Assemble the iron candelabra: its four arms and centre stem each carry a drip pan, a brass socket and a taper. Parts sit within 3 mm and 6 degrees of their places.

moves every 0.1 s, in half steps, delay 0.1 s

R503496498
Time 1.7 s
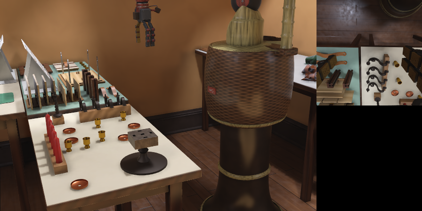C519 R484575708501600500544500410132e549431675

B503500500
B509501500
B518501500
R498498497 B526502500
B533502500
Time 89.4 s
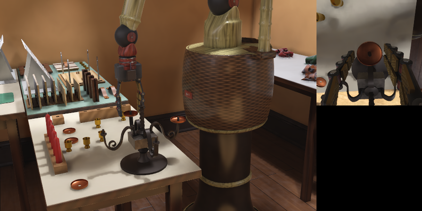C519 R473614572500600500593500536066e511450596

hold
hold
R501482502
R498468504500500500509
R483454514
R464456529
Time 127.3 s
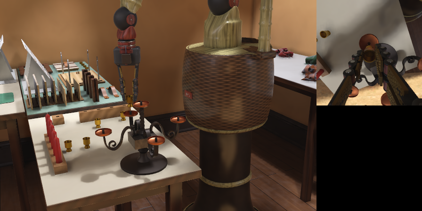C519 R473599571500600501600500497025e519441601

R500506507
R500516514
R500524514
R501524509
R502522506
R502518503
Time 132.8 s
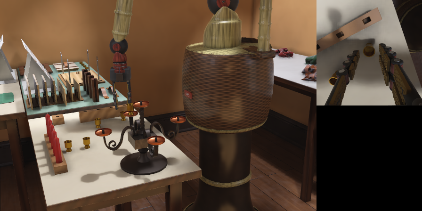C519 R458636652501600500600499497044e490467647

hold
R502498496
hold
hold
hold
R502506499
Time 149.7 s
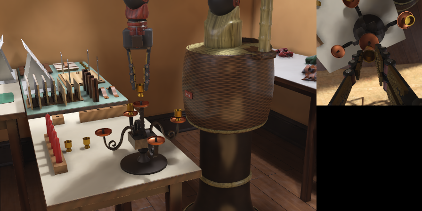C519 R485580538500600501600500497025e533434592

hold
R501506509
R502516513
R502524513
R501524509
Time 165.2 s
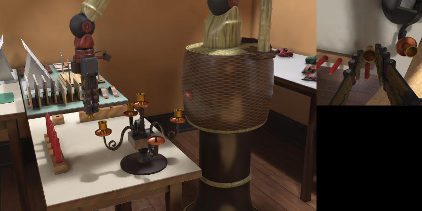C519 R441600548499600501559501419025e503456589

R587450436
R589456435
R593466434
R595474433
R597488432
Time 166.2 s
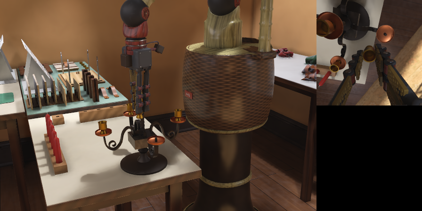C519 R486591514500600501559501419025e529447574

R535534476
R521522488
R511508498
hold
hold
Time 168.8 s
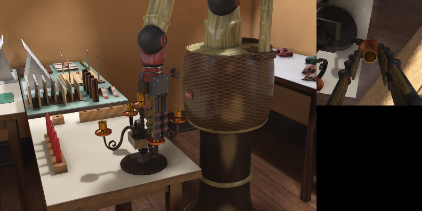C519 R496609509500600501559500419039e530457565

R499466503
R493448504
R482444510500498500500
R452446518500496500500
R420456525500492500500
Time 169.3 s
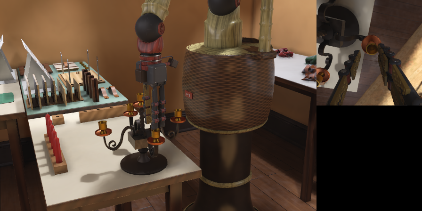C519 R494599510500600500560500420039e531452569

R398468531500492500500
R390480534500490500500
R388488535501490502500
R390494534501490502500
R391502535501490502500
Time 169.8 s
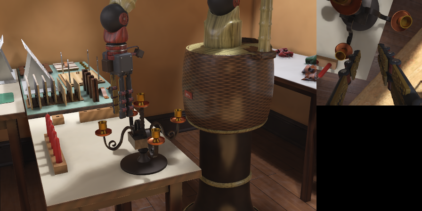C519 R467594517501600501566500425039e519452575

R390506534499490503500
R391512535499490503500
R391520535499492503500
R393528534501492502500
R396536532501490502500
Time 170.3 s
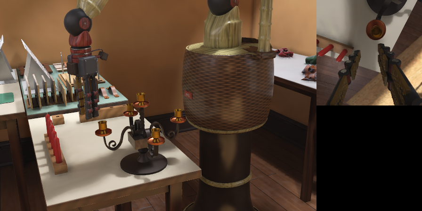C519 R439598525501600501572500430039e504461578

R400544531499490503500
R406550530498492501500
R423550526498494501500
R441546520499494503500
R463532513
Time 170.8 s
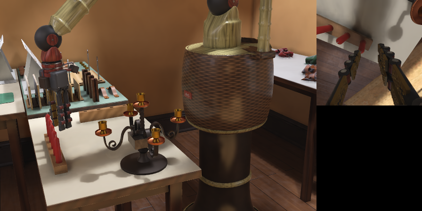C519 R415610532502600501577499436039e488479580

R480520509
R492506506
hold
hold
hold
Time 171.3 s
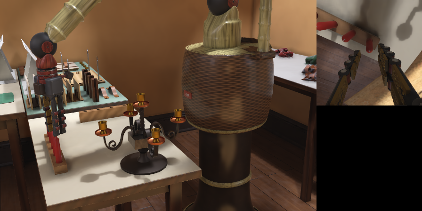C519 R411614534500600501577500437039e485485580

R501512502
R501530502
R501558502
R501576502
R502576503
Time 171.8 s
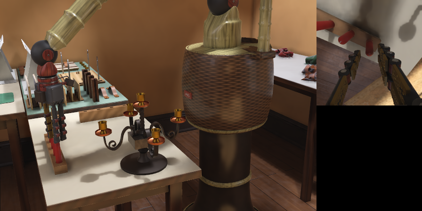C519 R411623534500600501577500437039e483490579

R502560503498500501461
R501536502
R503522505
R502508503
hold
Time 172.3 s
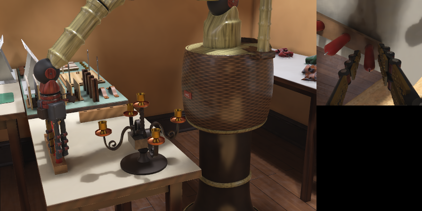C519 R411635534500600501577500437039e481500578

R501498502
hold
hold
hold
hold
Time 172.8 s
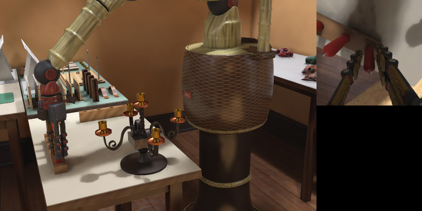C519 R411636534500600501577500437028e481501578

hold
hold
R501480502
R501462502
R501436502
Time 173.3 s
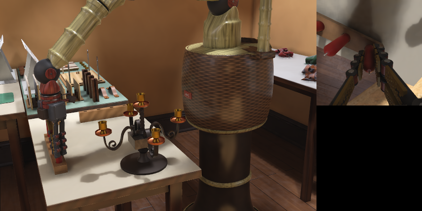C519 R411634533500600500577500437018e481500578

R505420504
R512398499
R524386496
R539384490
R553392486
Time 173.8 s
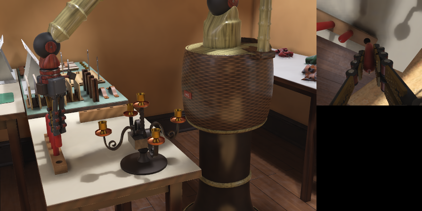C519 R414611533499600500577501437018e486483580

R570404479
R581414474
R595428472503500498500
R602442469
R608454468
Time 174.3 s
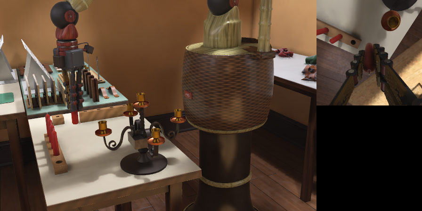C519 R433590526499600501577501437018e500462580

R610464466
R613474467
R613482464
R613490464502500499500
R615496466
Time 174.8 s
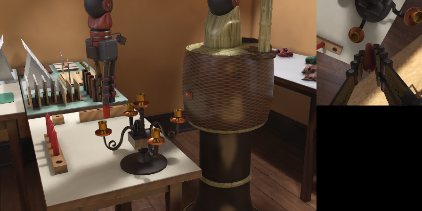C519 R461583516499600501577502437018e517450578

R615502466
R612506465
R599508472
R581508477
R555506485
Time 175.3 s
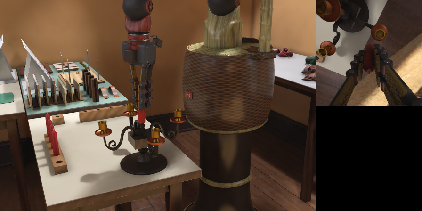C519 R488585507499600503577503437018e530446573

R533504492
R516500499500500500500
hold
hold
hold
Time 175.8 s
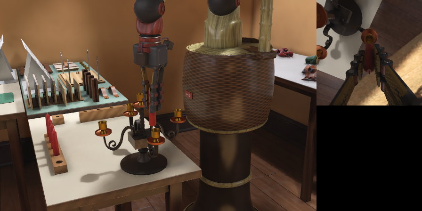C519 R494587505499600503577503437018e534446571

R506504508
R510514515
R512522518
R510522515
R506520508
R503518505
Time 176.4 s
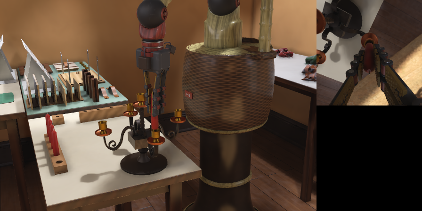C519 R496591508499600503577503437018e534447571

R501516504
R499516506
R499514506
R500512507
hold
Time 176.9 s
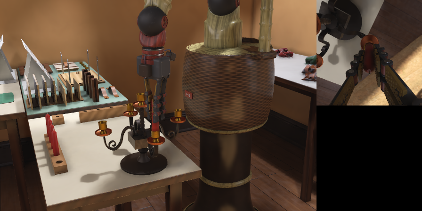C519 R496596508499600503577502437018e533450569

R501500504
hold
hold
R501500504500500500512
hold
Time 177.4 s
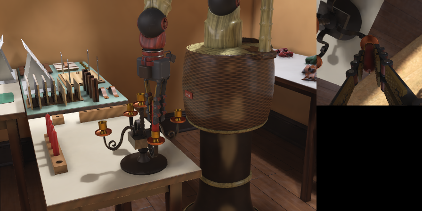C519 R496597508499600502577502437018e532451569

hold
hold
hold
hold
hold
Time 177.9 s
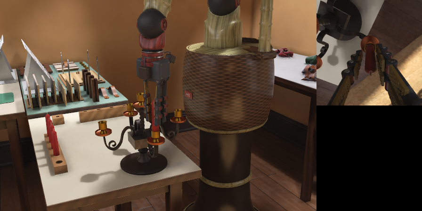C519 R496598508499600502577502437030e532451569

hold
R501482502
R501462502
R501432502
R501410504
R501404504
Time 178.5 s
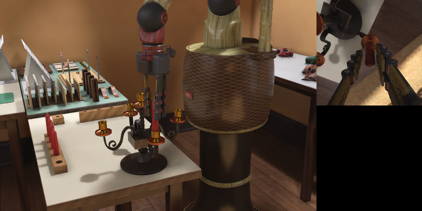C519 R496591508499600502577502437030e534447571

R499412506
R482436512502498499500
R460458522502494499507
R432484539500492500500
R413502549500490500500
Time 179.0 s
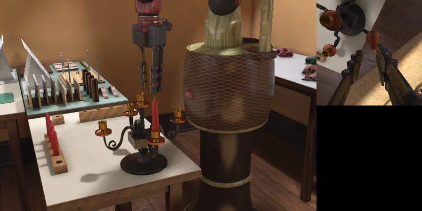C519 R493573510499600502579502438030e536438579

R404516558500490500500
R404524558500488500500
R406528557500488500500
R407532556499488503500
R407532556499490503500
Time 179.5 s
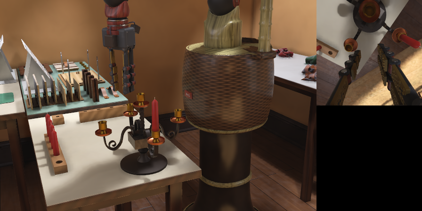C519 R469577524500600502584501446037e524442583

R407536556499490503500
R407536556498490501500
R407540556498490501500
R409540554501490502500
R409542554501488502500
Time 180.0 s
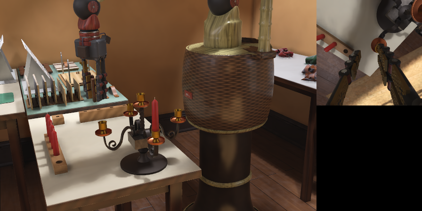C519 R445587537500600501589500454037e509450587

R409542552499488503500
R409544552499490503500
R412546552499490503500
R412548552499490503500
R414548551498490501500
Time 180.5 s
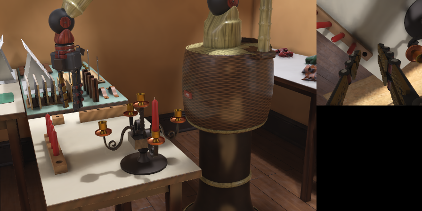C519 R422599550501600501593500463037e493464590

R417548549498490501500
R430546543499492503500
R443540534499494503500
R464526522499496503500
R478516515
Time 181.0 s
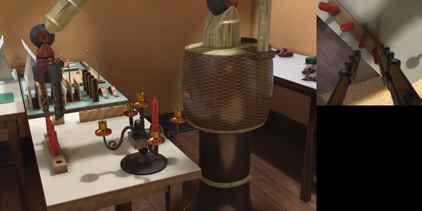C519 R402612562501600501595499470037e479480595

hold
R499500503
hold
hold
R501512502
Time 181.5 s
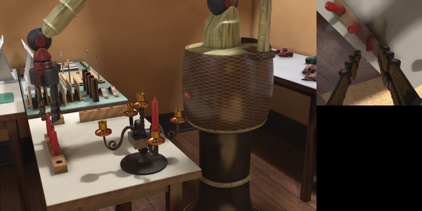C519 R399614563500600501596500471037e478483596

R502530503
R502558503
R501574502
R504576502
R503562501498498501463
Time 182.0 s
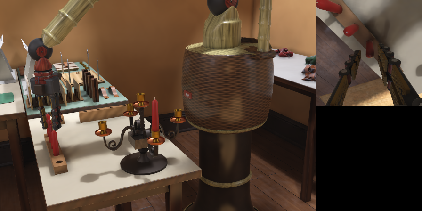C519 R399625563501600501596500471037e475491595

R501538502
R502522503
R501506502
hold
hold
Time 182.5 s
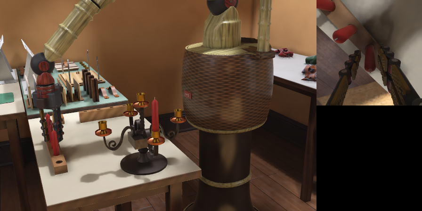C519 R399635563500600500596500472036e473498594

hold
hold
hold
hold
hold
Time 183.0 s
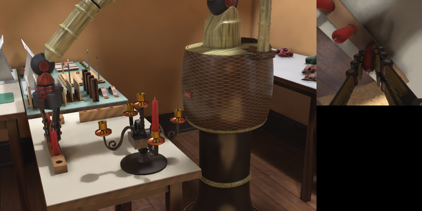C519 R399636563500600500596500472018e473498594

R502484503
R502466503
R504444502
R510430500
R530418499
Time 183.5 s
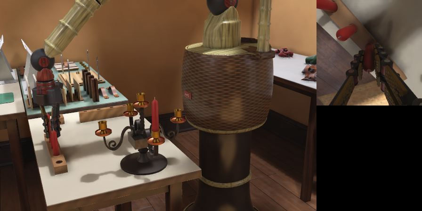C519 R399630563500600500596500472018e475493595

R553412496
R572412492
R581414491502500499500
R586420492
R588424491
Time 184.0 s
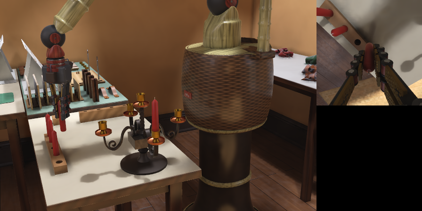C519 R412610562499600500596501472018e486471595

R591430492
R594432492
R598436491
R598438491
R601442492
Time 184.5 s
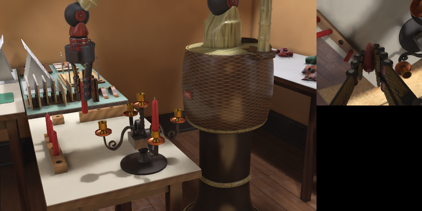C519 R435592559498600500596502472018e503450597

R603446491499500498500
R605450491
R607456490
R609460489
R610468488
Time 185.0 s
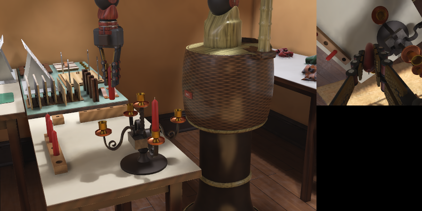C519 R461580556498600500596502472018e522436600

R613476489
R614484490
R614494490500500500500
R614506490
R611520490
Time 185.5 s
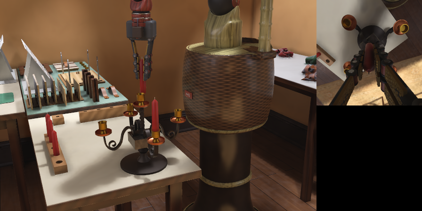C519 R489575552497600500596502472018e540428603

R603532491
R585540493
R564540495
R545532499
R526518499
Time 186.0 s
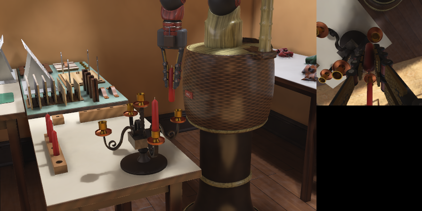C519 R513583550497600500596503471018e547429600

R513508501
hold
hold
hold
R504504509
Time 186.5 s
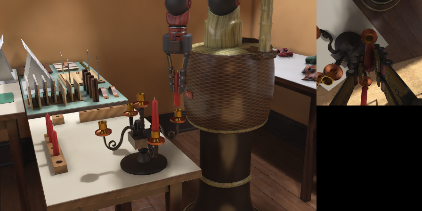C519 R516586549498600500596502472018e548430599

R507514517
R507520522
R505522518
R502522511
R501520504
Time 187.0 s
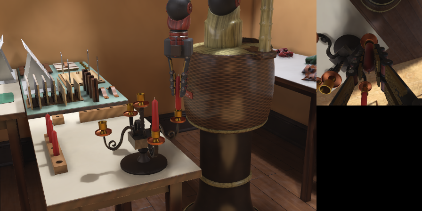C519 R517591553498600500596502472018e547431598

R500516500
R498516501
R498514501
R499512503
R499506503
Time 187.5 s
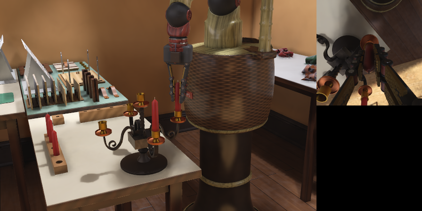C519 R517596552498600500596502472018e544434594

hold
hold
R499498503498500501512
hold
hold
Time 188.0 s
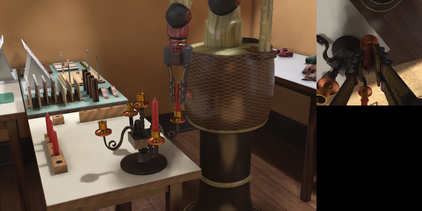C519 R517597552498600500596502472018e544435593

hold
R501498502
hold
hold
hold
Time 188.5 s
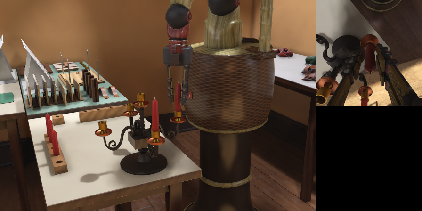C519 R517597552498600499596502472030e544435593

R502482503
R502464503
R501434502
R501414504
R499406503
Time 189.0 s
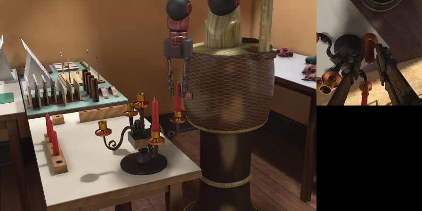C519 R517588552498600499596502472030e547431598

R498414504
R480436509
R456456513502500499507
R425480524
R403496532
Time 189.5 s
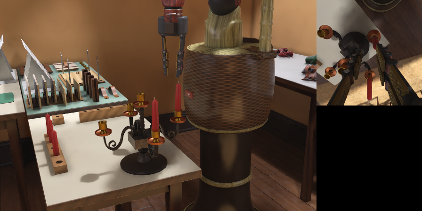C519 R511572554498600499596502472030e552423609

R393510539
R392516537
R395522537501500502500
R397526536
R397528536501500502500
